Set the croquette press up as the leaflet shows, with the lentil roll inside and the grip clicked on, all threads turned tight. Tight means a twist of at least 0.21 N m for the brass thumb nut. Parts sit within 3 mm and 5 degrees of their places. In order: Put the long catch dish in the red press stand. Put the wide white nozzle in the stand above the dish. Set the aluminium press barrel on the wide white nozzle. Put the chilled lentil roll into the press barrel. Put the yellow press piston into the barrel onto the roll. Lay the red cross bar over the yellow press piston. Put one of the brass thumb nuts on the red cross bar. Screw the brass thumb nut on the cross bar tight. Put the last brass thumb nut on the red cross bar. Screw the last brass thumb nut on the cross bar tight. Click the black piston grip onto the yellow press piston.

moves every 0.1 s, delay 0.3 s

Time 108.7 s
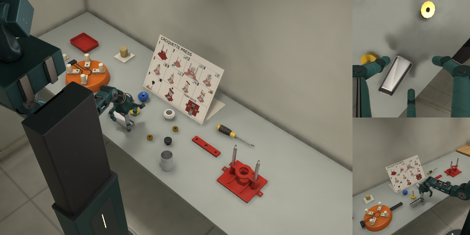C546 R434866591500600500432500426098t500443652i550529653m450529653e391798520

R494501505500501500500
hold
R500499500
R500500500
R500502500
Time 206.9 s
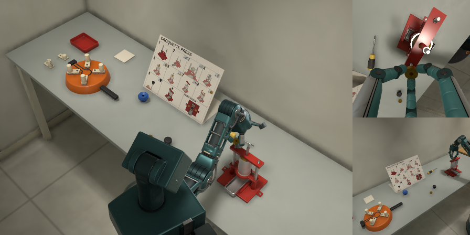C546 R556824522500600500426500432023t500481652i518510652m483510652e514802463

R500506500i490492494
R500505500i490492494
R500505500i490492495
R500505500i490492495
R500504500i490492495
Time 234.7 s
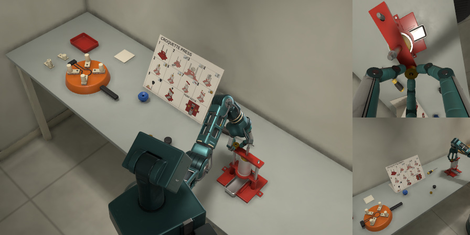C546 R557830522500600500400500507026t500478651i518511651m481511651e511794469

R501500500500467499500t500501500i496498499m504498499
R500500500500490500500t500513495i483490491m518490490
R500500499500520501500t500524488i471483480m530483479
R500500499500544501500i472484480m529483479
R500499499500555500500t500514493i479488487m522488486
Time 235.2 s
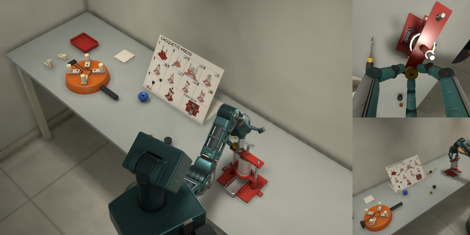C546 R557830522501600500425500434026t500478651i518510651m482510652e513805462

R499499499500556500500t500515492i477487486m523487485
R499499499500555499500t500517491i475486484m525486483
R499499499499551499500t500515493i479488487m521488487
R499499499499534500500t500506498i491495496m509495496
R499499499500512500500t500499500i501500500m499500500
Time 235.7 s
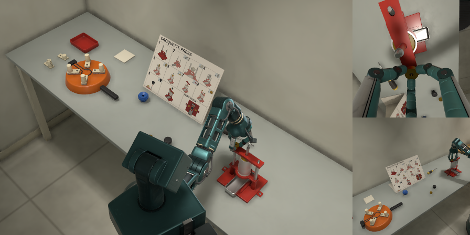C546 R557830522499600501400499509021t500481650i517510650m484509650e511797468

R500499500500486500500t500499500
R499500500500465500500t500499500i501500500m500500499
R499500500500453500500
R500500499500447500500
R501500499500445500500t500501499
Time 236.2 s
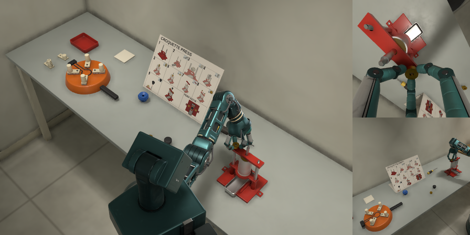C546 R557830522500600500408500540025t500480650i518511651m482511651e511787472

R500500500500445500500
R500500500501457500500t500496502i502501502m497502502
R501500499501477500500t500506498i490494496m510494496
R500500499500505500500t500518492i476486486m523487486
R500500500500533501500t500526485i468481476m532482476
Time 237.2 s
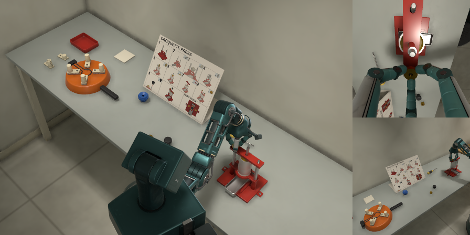C546 R556830522499600500402499478021t500481650i516509650m484509650e512802465

R501499500499523499500t500517491i478487486m522487486
R501498500500507500500i479488486
Rt500516492i479488487m521488487
hold
Rt500509496i488493494m512493494
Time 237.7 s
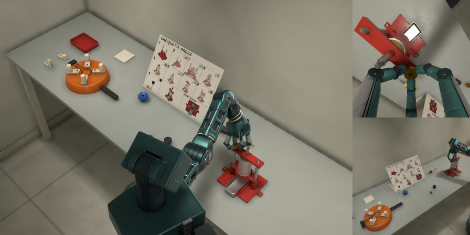C546 R556830522500600500411500546021t500481650i516509650m484509650e512785472

R501499500500501500500t500501500i499499500m501499500
R501499500500493500500t500499500i501500500m499500500
R501500500500475500500t500499500m499501500
R500500500500459500500t500499499i500500499
R500500500500449500500
R500500499500445500500m500500499
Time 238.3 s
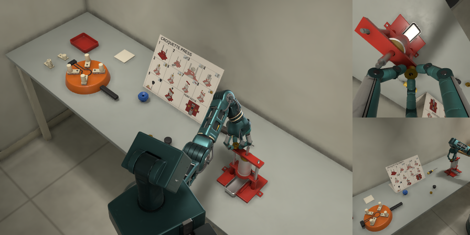C546 R556830522500600500410500544025t500479651i518510652m482510651e512786472

R500501499500445500500
R500500499500449500500t500498502i503501501m500500501
R501500500501467500500t500496502i502501501m497501502
R501500500501490500500t500508497i488493495m511494495
R500501499500520500500t500521490i474485484m525485484
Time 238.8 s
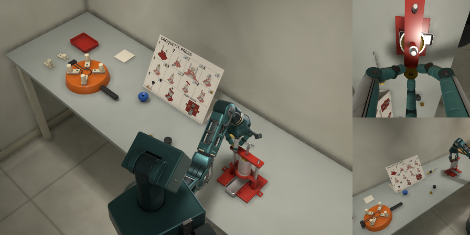C546 R556830522500600500406500467027t500478650i519511651m481511651e512803464

R499500500500544500500t500526485i468481476m533481475
R499499500500555500500t500520489i473484481m528484480
R499499500500556500500t500521488i471483479m529483479
R499499500500555500500t500520489m528484480
R499499500499551500500t500516492i476486485m523487485
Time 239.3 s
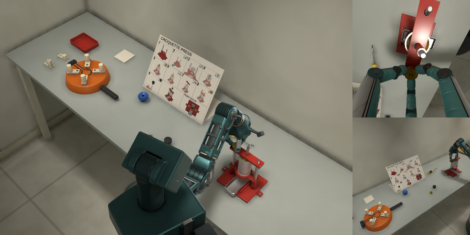C546 R557830522500600500413500450022t500481650i516509650m483510650e512803464

R500499500499534500500t500506497i490494495m510495495
Rt500499500i500500501m499500500
R500499500500487500500t500499500i501500500
R499499500500465500500
R499500500500452500500
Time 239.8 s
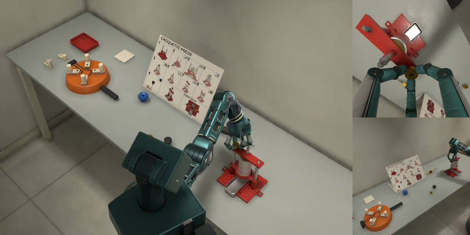C546 R557830522500600500411500545022t500481650i517510650m483510650e512785472

R500501499500447500500
R501500499500445500500
R501500499500445500500i498499499
R500500500501457499500t500501500i496497499m504498499
R500500500501478499500t500512495i483490491m518490491
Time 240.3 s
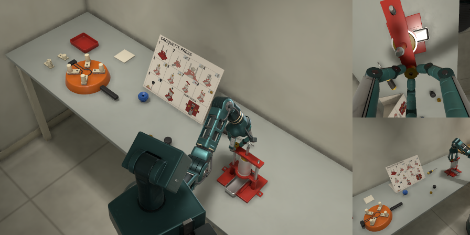C546 R556830522499600500401499487026t500479650i519511651m482510651e511799467

R500500499500505500500t500521489i471483480m529483480
R500500499500533501500t500521489
R500500499500551501500t500515493i477487486m522487487
R500500499500556500500t500514493i478487486m521488487
R500500499500556500500t500516492i475486484m523487485
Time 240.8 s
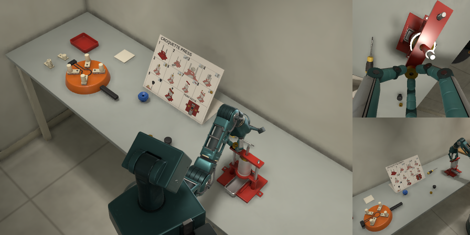C546 R556830522501600500422500437022t500481650i517510650m484509650e513805462

R499500499499554500500t500518491i473485482m526485483
R500500499499543500500t500510495i484491491m515491491
R499500499499523499500t500501500i498499500m502499500
R499500499500499500500t500499500i501500500m499500500
R499500500500475500500t500499500m499500500
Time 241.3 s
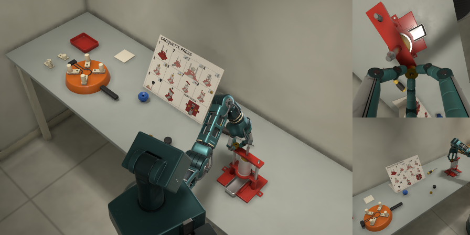C546 R557830522499600500404499529021t500481650i517510650m484509650e511791470

R500501500500458500500
R499501500500448500500
R500500499500445500500
R500500500501445500500
R500500500501449500500t500496502i501500502m497502502
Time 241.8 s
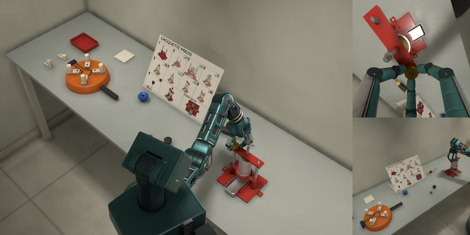C546 R557830522500600500401500517026t500479650i519511651m482511651e511793469

R501499499500467500500t500501500i496498499m504497499
R501499500500490500500t500513495i482490490m518489490
R500500500501519500500t500525487i470483479m531482479
R500500501501543500500t500523487i470483478m531482477
R500499501500555500500t500520489i473485482m528484481
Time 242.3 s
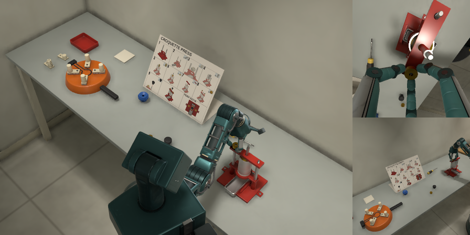C546 R557830522500600499424500435028t500477651i519511652m481511652e513805462

R500499501500557500500t500519490i476486484m525486483
R501499501500556500500t500518491i477487485m524486484
R501499501500552499500t500514493i482489489m519489489
R501499500499535499500t500505498i492496497m508496497
Rt500499500i499500500m499500500
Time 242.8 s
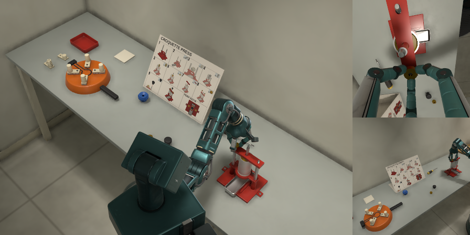C546 R556830522499600500400499498021t500480650i516509650m484509650e511798467

R501499500500488500500t500499500i501500500
R501500500500466500500t500499499i501500499m499500499
R501500500500453500500t500499500
R500500499500447500500
R500500499500445499500
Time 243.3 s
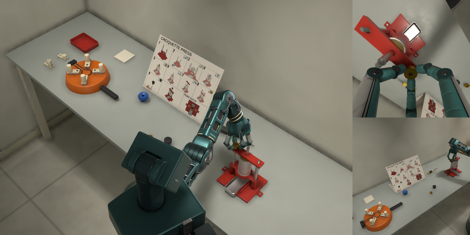C546 R556830522500600500408500540025t500478651i518510651m482510651e511788472

R501500499500445499500t500502500
R501500499500457500500t500501502i503502502m497502502
R501500500501477500500t500497502
R500501500500505501500t500507497i489494495m511493495
R499500500500533501500t500520490i473485484m527484484
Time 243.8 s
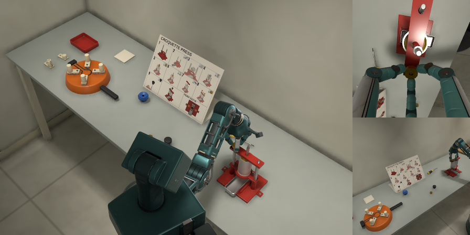C546 R556830522500600500414500449027t500478651i519511651m482511651e512804463

R499499500500539500500t500525486i469482479m532482478
R499499501500522499500t500519490i477487485m526485483
Ri477487485
R500498501500501500500t500517492i478488487m524486485
Rt500514494i482490490m521488488
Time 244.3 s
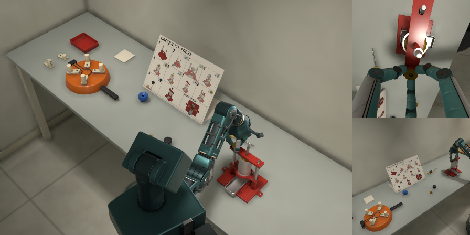C546 R557830522500600500407500462021t500481650i515509650m483510651e512803464

Rt500510495i486492492m517490491
R499499500500512500500t500512494i483491490m519489489
R499499501500534500500t500513494
R499499501500550500500t500512494i484491491
R499499501500554499500m518489490
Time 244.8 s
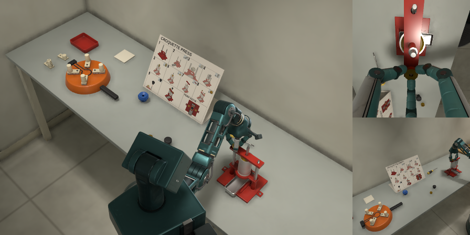C546 R557830522500600500405500468022t500481651i516509650m483510651e511802465

R500499501500543499500t500507497i491495496m510494495
R500499501500524499500t500501500i499499500m501499500
R500499501500500500500t500499500i501500500m499500500
R500499501500475500500t500499500m499501500
R500500500500458500500t500499499i501501499m498501499
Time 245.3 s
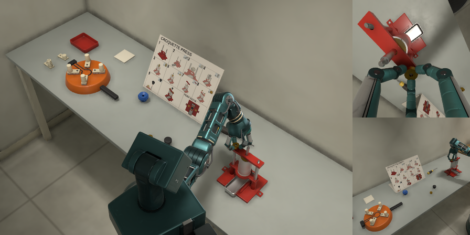C546 R557830522500600500409500541022t500480651i516509651m483510651e512787472

R500501499500449500500
R500501499500446500500
R501500499500445500500
R501500499500449500500t500496502i503502502m499500502
R500500500500467500500m501499502
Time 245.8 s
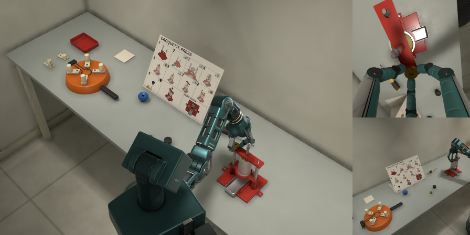C546 R556830522500600500400500497028t500478651i519511651m480511651e511798467

R500501500500490500500t500498501m500500501
R500500500500520500500t500512496i487492494m513493494
R499500499500544500500t500502500i498499500m502499500
R499499500500554500500t500503499i495497498m506496497
R500499500500556500500t500512494i485491491m519489489
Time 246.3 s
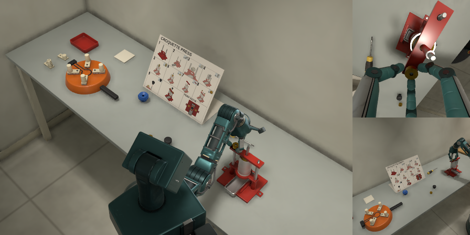C546 R557830522500600500425500434033t500474653i522513652m480512653e513805462

R500500500500555500500t500522488i474485482m527484481
R500499500500551499500t500516492i481489488m520488488
R500498499499534499500t500505498i493496497m507496497
R500498499499512500500t500498501i501501501m499501501
R500499500500486500500t500497501i502501501m498501501
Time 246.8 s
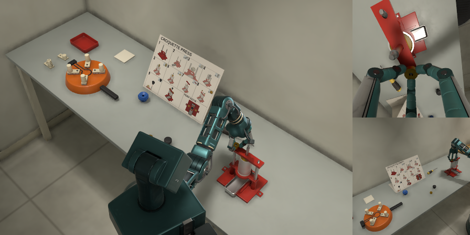C546 R556830522499600501402499519022t500480651i516510650m484509651e511793469

R500499500500465500500t500497500i502501500m498501500
R500500499500453500500
R500500499500447500500t500499500
R500501499500445500500
R501500500500445500500t500501500
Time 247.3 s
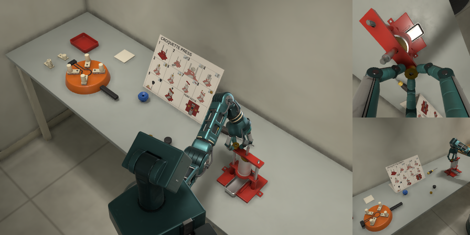C546 R556830522500600500403500525028t500477652i519511651m481511652e511791470

R501500500501457500500t500503501i499500502m501500501
R501500499501477500500
R500501499500505500500t500504498i494496497m507496497
R499500500500533500500t500512494i483490490m518490490
R499500501500551500500t500500501i501500501m500500501
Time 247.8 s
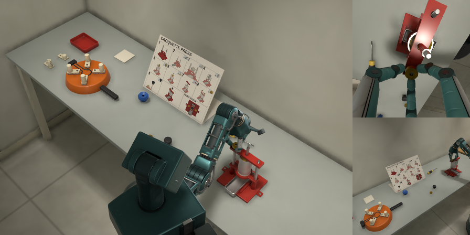C546 R557830522500600500422500437029t500477652i519511651m481511652e513804462

R500499501500557500500t500502500i498499500m503498499
R500499501500556500500t500508497i490494496m511493495
R500500500500554500500t500514493i482490490m518489489
R501499500500543499500t500507497i491495495m510494495
R501499500499524499500t500500501i501500500m500500501
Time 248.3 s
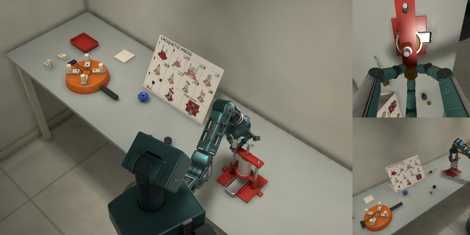C546 R556830522499600500401499489025t500479652i518510652m482511652e511799467

R501499499499499500500t500498501i502501501m498501501
R500499499500475500500t500497500i502501500m497502500
R500500500500458500500t500497500i502501500
R500501500500449500500t500497500i502501500m497502500
R500500500500446500500i502501500
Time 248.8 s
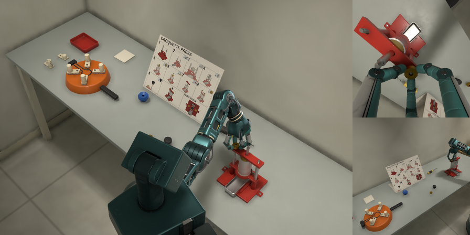C546 R556830522500600500412500547025t500479652i518510652m482510652e512786472

R500500499500445500500i502501500
R501500499501449500500t500502500i498499500m502499500
R501500499501467500500t500503499i496498499m504497499
R500500500500490500500t500512495i485491493m516491492
R500500500500520500500t500501499i498499499m502499499
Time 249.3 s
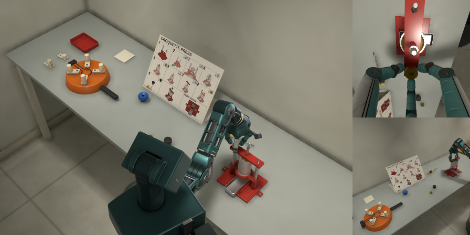C546 R556830522500600499409500457033t500475652i521512652m478513652e512803464

R499500500500544501500t500508497i489494495m512493494
R499500500500555500500t500515494i481489489m520488489
R499500501500556500500t500521490i474485483m527484483
R500499501500555500500t500519490i476486484m525485483
R500499501500551499500t500514493i481489489m520489488
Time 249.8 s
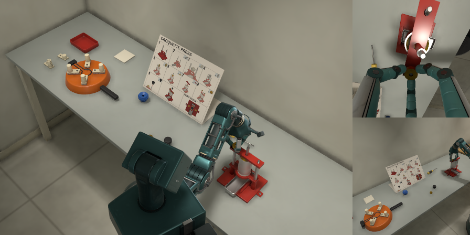C546 R557830522500600500413500450024t500479651i517510651m482510651e512803464

R500499501499534499500t500505498i493496497m508495497
Rt500499500i501500500m499500500
R500499500500503500500t500499500
Rt500498500i501501500m499501500
Rt500498500i501501500m499501500
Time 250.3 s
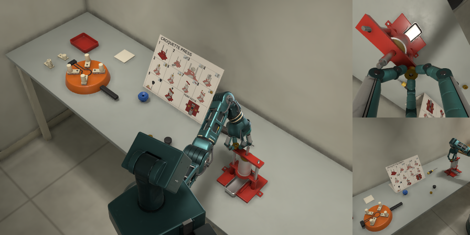C546 R556830522500600500410500544022t500481651i516509651m483510651e512786472

Rt500498500m498501500
Ri501501499
R500500500
Rt500499500i502501500
Rt500497501i503502501m498501500
Rt500497501m498501501
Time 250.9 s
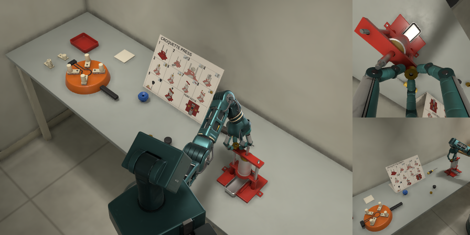C546 R557830522500600500412500547029t500477651i519511651m480512652e512786472

Rt500497501i503502501m498501501
Ri502501501
hold
R500500500500498500500t500501500i500500501
R500500501500481500500t500502499i497498499m504498498
R500501501500461500500t500501500i499500500m501500500
R499501499500449500500
R500500499500445500500t500499501m498501501
